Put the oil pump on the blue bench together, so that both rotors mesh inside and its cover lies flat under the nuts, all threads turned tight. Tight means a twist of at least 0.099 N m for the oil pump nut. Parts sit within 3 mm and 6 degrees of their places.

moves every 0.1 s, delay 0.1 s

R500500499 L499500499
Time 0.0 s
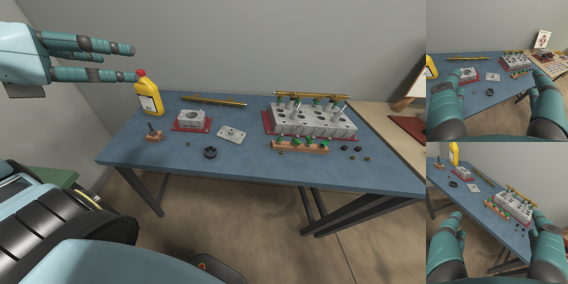C546 R616556265474534590583460539112t519434631i519566631m481566631r481434631e598598182 L452524318561535571579476443112t519566631i519434631m481434631r481566631e385573286 E525546

R500498499 L500498499
R499492499e500493500 L500493499e500493500
R499485499e500485500 L500485499e500485500
R499477500e500477500 L499477499e500477500
R500470499e502472500 L499470499e499470501
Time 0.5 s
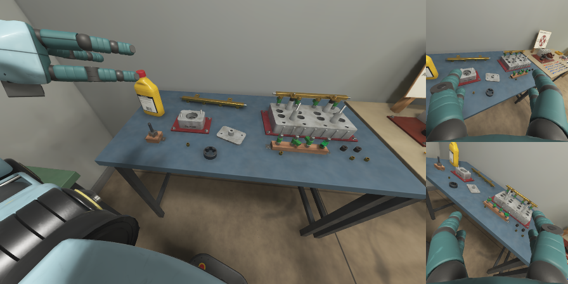C546 R616556265474534590583460539112t519434631i519566631m481566631r481434631e598598182 L452523318561535571579476443112t519566631i519434631m481434631r481566631e385572286 E525546

R500467499e503470501 L499467499e499467502
R500469499e502471501 L499469499e499469501
R499472500e500473500 L500472499e500473500
R499473500e500473500 L500473499e500473500
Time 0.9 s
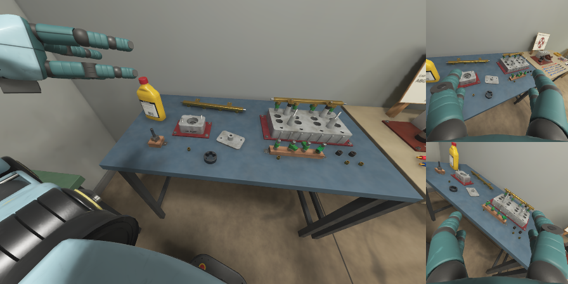C546 R616554265474534590583460539112t519434631i519566631m481566631r481434631e599597183 L452522318561535571579476443112t519566631i519434631m481434631r481566631e385571286 E525546

R499473499e500473500 L500473499e500474500
R499473499e500473500 L499473499e500473500
R500473499e500473500 L499473499e500474500
R500474499e499474500 L499474499e500475500
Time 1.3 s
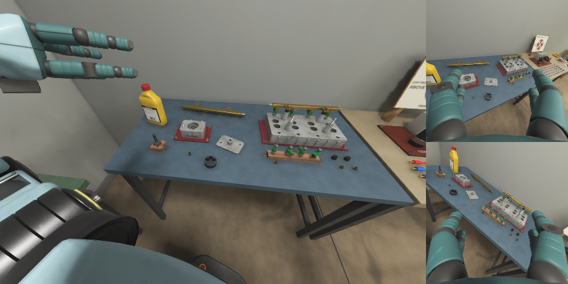C546 R616554265474534590583460539112t519434631i519566631m481566631r481434631e599597182 L452522318561535571579476443112t519566631i519434631m481434631r481566631e384571286 E525546

R500473499e500474500 L500473500e500474500
R499475499e499475500 L500475500e500476499
R499480499e496478499 L500480499e501481498
R499488499e495486499 L499488499
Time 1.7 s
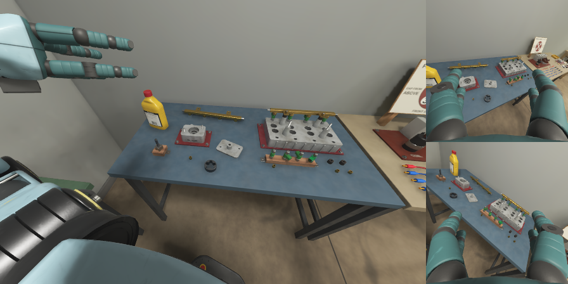C546 R616554265474534590583460539112t519434631i519566631m481566631r481434631e599597182 L452522318562535571579476443112t519566631i519434631m481434631r481566631e384571286 E525546

hold
hold
R500499500
hold
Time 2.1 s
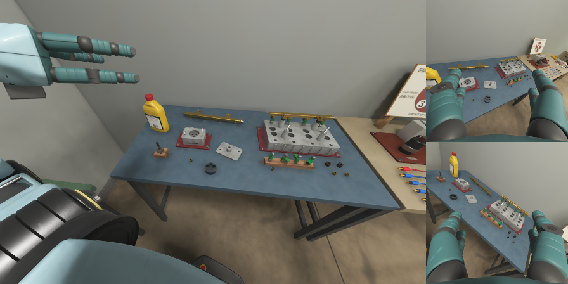C546 R616557265474534590583460539112t519434631i519566631m481566631r481434631e598599182 L452524318561535571579476443112t519566631i519434631m481434631r481566631e385573286 E525546

hold
hold
B501501501
B507505509
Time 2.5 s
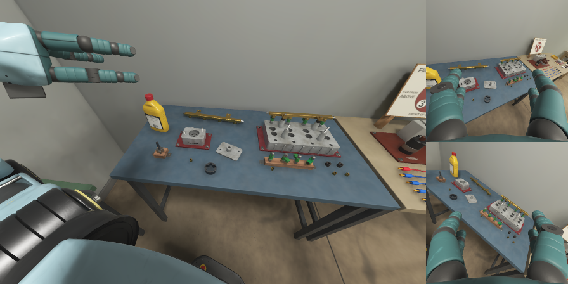C546 R616556265474534590583460539112t519434631i519566631m481566631r481434631e598598182 L452524318561535571579476443112t519566631i519434631m481434631r481566631e385573286 E525546

B516512521
B527520535
B536527546
B543533556
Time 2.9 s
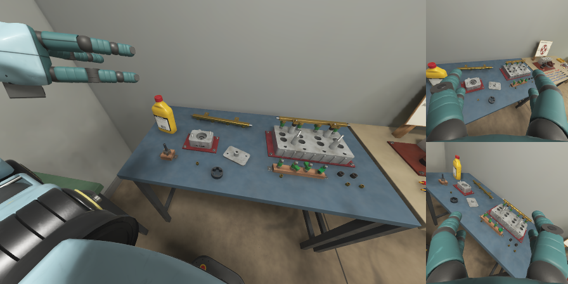C546 R615556265474534590583460539112t519434631i519566631m481566631r481434631e597599181 L452523319561535571579476443112t519566631i519434631m481434631r481566631e386573288 E525546

B548537563
B551539567
B551540568
B549539566
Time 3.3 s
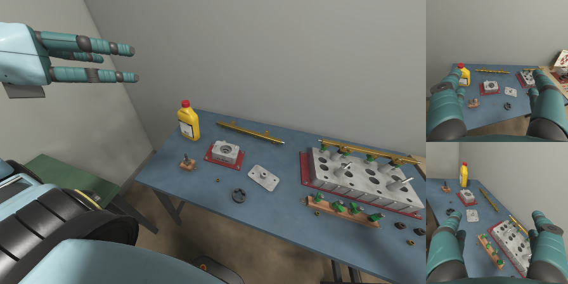C546 R616556265474535590583460540112t519434631i519566631m481566631r481434631e597598175 L452524318561535571579476444112t519566631i519434631m481434631r481566631e387573284 E525546

B546537562
B541532554
B534526545
B525519533
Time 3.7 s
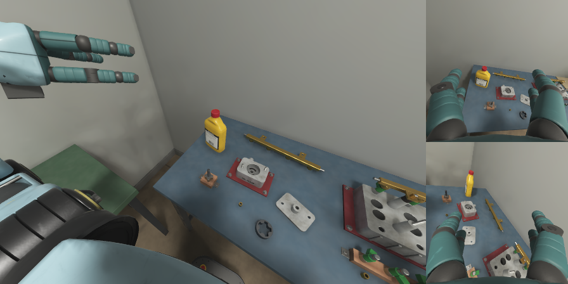C546 R616556264474535590583460540112t519434631i519566631m481566631r481434631e598598177 L452524318562535571579475443112t519566631i519434631m481434631r481566631e386573284 E525546

B515511520
hold
hold
hold
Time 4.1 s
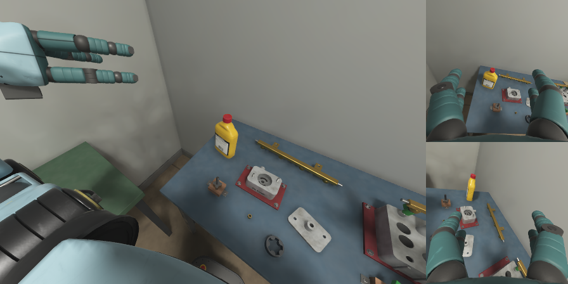C546 R616556264474535590583460540112t519434631i519566631m481566631r481434631e598598181 L452524317562535571579475443112t519566631i519434631m481434631r481566631e385573284 E525546

hold
hold
hold
hold
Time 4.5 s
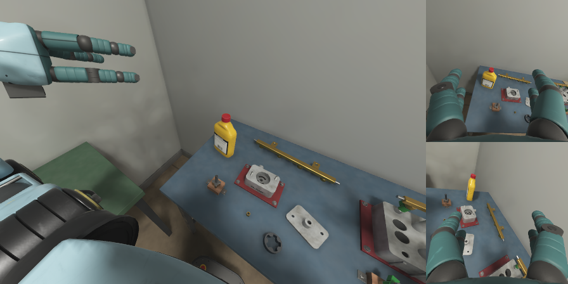C546 R616556265474534590583460539112t519434631i519566631m481566631r481434631e598598183 L452524319561535571579476443112t519566631i519434631m481434631r481566631e385573286 E525546

hold
hold
hold
hold
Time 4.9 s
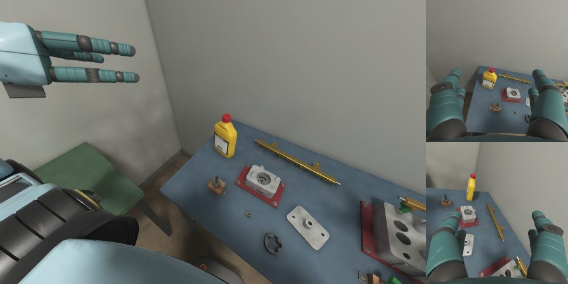C546 R616556265474534590583460539112t519434631i519566631m481566631r481434631e598598182 L452524318561535571579476443112t519566631i519434631m481434631r481566631e385573286 E525546

hold
hold
E488504
E462513
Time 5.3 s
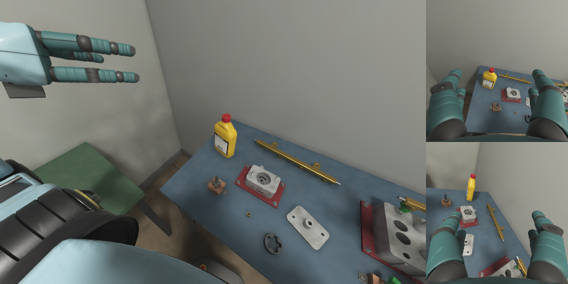C546 R616556265474534590583460540112t519434631i519566631m481566631r481434631e598598182 L452524318561535571579476444112t519566631i519434631m481434631r481566631e385573285 E525546

E430524
E408532
E406533
E425526
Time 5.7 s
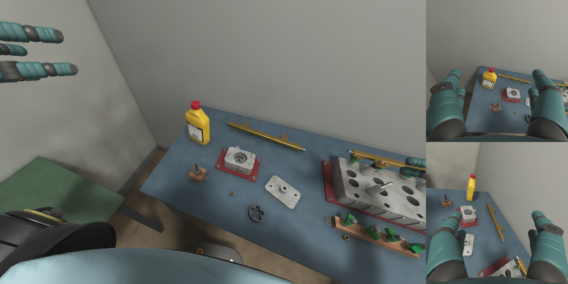C552 R601554298449534579568460561112t519434631i519566631m481566631r481434631e607596214 L429522303539535585592476468112t519566631i519434631m481434631r481566631e374571253 E509552

hold
hold
hold
hold
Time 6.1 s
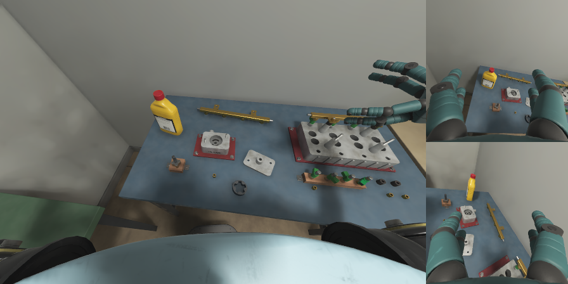C556 R586553318435534567555460574112t519434631i519566631m481566631r481434631e608595237 L416521289521535591596476487112t519566631i519434631m481434631r481566631e372570229 E497556

hold
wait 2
L500503499500502499500t500489500i500511500m500511500r500489500
L499508499500505498500t500488500i500512500m500512500r500488500
L498517499499509497500t500489500i500511500m500511500r500489500
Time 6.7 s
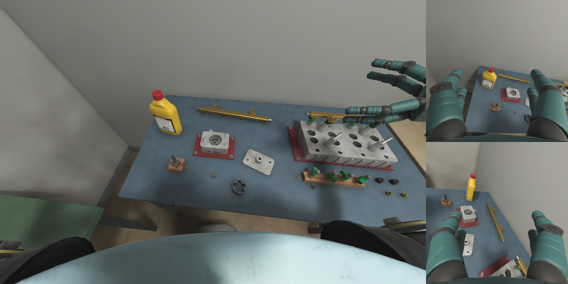C556 R585553319434534567554460574112t519434631i519566631m481566631r481434631e608595238 L415521289522535591596475486105t519560632i519439632m481439632r481561632e372570228 E497556

L498525499499514496500t500493500i500507500m500507500r500493500
L499532500499518494500t500491501i500514502m500514502r500486502
L500535501499521493500t500497500i500503500m500503500r500497500
L502537502499522493500t500499500i500502500m500502500r500498500
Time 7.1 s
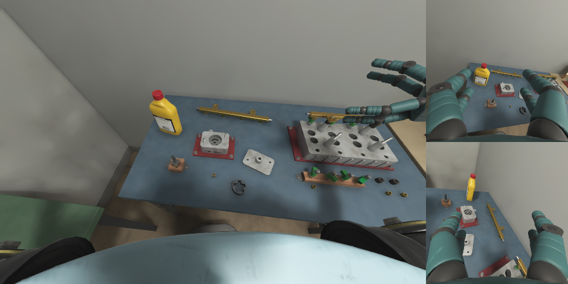C556 R585553319434534567554460574112t519434631i519566631m481566631r481434631e609595238 L415530289539534586591470471081t519549632i519452632m481452632r481548632e376582228 E497556

L504537502500523494500t500485499i500523498m500523498r500477498
L506536503500523494500t500500499i500500499m500500499r500500499
L508535505500523494500t500490500i500516499m500516499r500484499e525527496
L511534506500523494500t500508500i500489499m500489499r500511499
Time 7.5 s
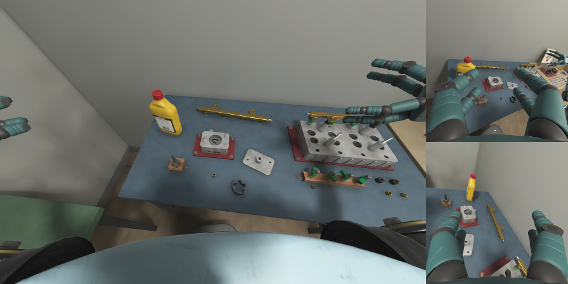C556 R585553319434534567554460574112t519434631i519566631m481566631r481434631e609595238 L417542290563530572577463448066t519543631i519461632m481461632r481539632e387597227 E497556

L513533507500523495500
L516531508501523495500
L519530510501523496500
L522529511502523496500
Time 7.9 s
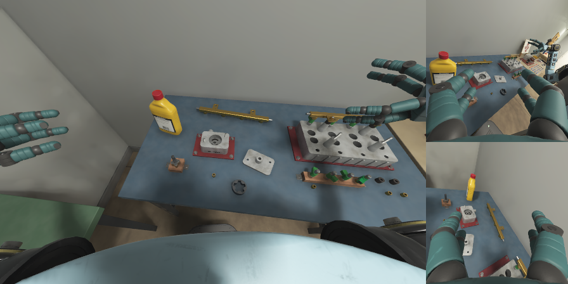C556 R585553319434534567554460574112t519434631i519566631m481566631r481434631e609595238 L423553292582525552557459429079t519548632i519453631m481453631r481547631e394604227 E497556

L526528513503523496500
L530526514503523497500
L533525516504523497500
L538524517504523498500
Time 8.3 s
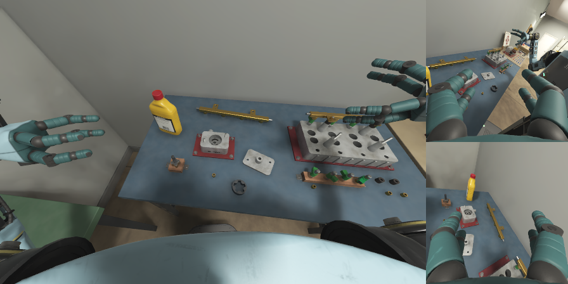C556 R585553319434534567554460574112t519434631i519566631m481566631r481434631e609595238 L432563296594519527533460415080t519549631i519452631m481452631r481548631e397607230 E497556

L543523519505523498500
L549521520506522499500
L553520521507521500500
L557518522508518501500
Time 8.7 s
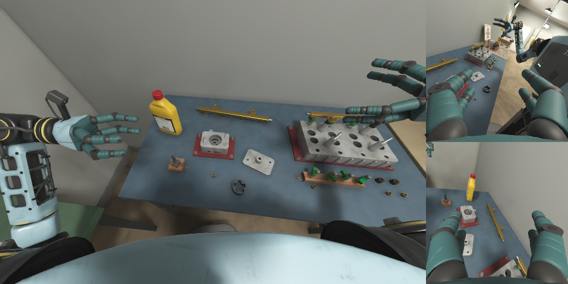C556 R585553319434534567554460574112t519434631i519566631m481566631r481434631e609595238 L448571303599515501507465407080t519549631i519452631m481452631r481548631e399607239 E497556

L558516521508516502500
L559515520508514503500
L559514519508512504500
L560514518508509505500
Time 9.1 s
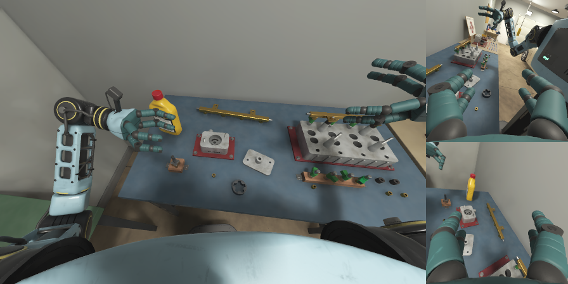C556 R585553319434534567554460574112t519434631i519566631m481566631r481434631e608595237 L467577309597518482487473405080t519549631i519452631m481452631r481548631e404608253 E497556

L560514516509506506500
L560516514509504507500
L559518512509502509500
L559521510508500511500e528497522
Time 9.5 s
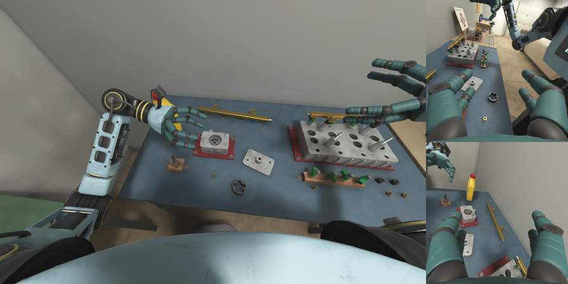C556 R585553318434534567554460574112t519434631i519566631m481566631r481434631e608595237 L488582314593526475480481404080t519549631i519452631m481452631r481548631e412607265 E497556

L558524507508497512500
L556529502508495514500
L553533498508492515500
L547539493507490517500
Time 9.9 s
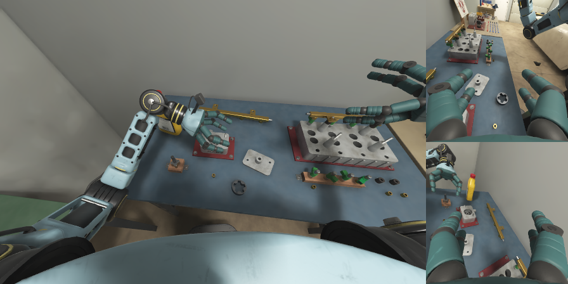C556 R585553318434534567554460574112t519434631i519566631m481566631r481434631e608595237 L508592316589542480483487402080t519549631i519452631m481452631r481548631e421606271 E497556

L542544489507488518500e516506497
L535548485505486519500e515508493
L529551481504485519500e514509489
L523554478503484519500e511510487
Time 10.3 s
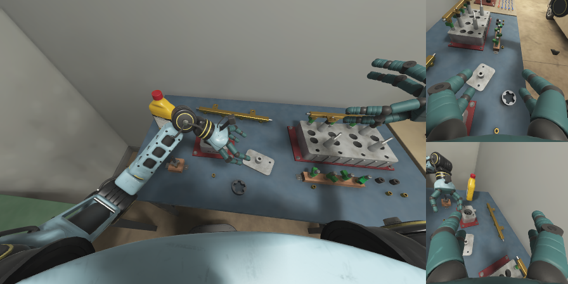C556 R585553318434534567554460574112t519434631i519566631m481566631r481434631e608595237 L523608313579561494498492400080t519549631i519452631m481452631r481548631e427608271 E497556

L517555476502484519500e511511484
L511556474502484519500e511511482
L507555473501485518500e511511481
L504553473500486516500e510510481
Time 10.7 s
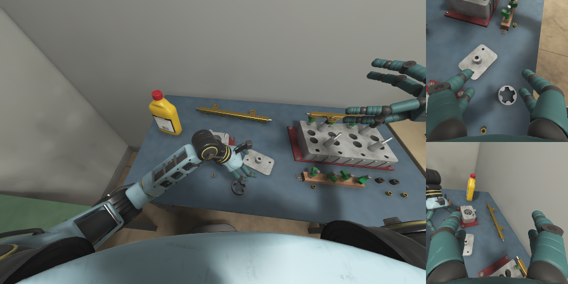C556 R585553319434534567554460574112t519434631i519566631m481566631r481434631e608595237 L529628306563577508518496402080t519549631i519452631m481452631r481548631e430611266 E497556

L501547475499488513500e507507487
L499535481500491510500e503503495
L498524487500494507500e501500501
L498512493e500499503
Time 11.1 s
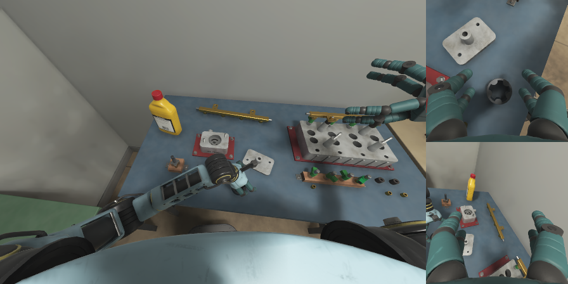C556 R585553319434534567554460574112t519434631i519566631m481566631r481434631e608595238 L529643298550585516531500405080t519549631i519452631m481452631r481548631e433614261 E497556

hold
L499501498
hold
hold
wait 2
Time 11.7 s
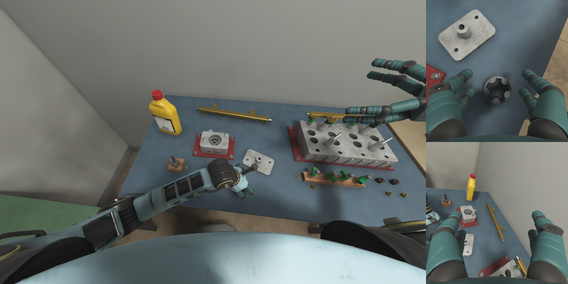C556 R585553319434534567554460574112t519434631i519566631m481566631r481434631e608595238 L529646297547586517533500406080t519549631i519452631m481452631r481548631e433614262 E497556

L498500498
hold
L498499498500499500500
hold
L499499499
hold
